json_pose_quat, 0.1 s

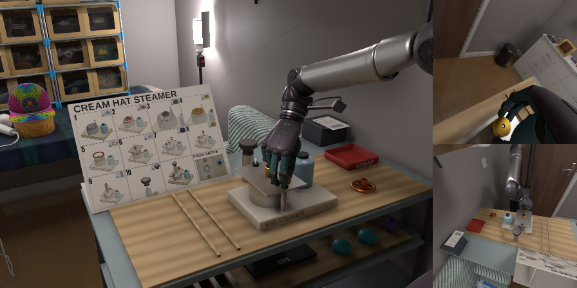R 477 124 128, 0 0 -100, -42 91 0, 30, tips 15 24 124, 24 69 125, 6 70 125, -10 41 58, -22 41 53. Base. Camera -161 690 586, 79 -47 -40, -52 -85 -2
{"arm": {"position": [0.477, 0.124, 0.128], "rotation": [0.000, 0.214, -0.977, 0.002], "gripper": 0.030, "thumb": [0.015, 0.024, 0.124], "index": [0.024, 0.069, 0.125], "middle": [0.006, 0.070, 0.125], "ring": [-0.010, 0.041, 0.058], "little": [-0.022, 0.041, 0.053]}, "base": [0.000, 0.000, 0.000]}

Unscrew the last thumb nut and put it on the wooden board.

{"arm": {"position": [0.476, 0.124, 0.128], "rotation": [0.001, -0.052, -0.999, 0.002], "index": [0.024, 0.070, 0.126], "middle": [0.006, 0.069, 0.125], "ring": [-0.010, 0.041, 0.064], "little": [-0.022, 0.040, 0.057]}}
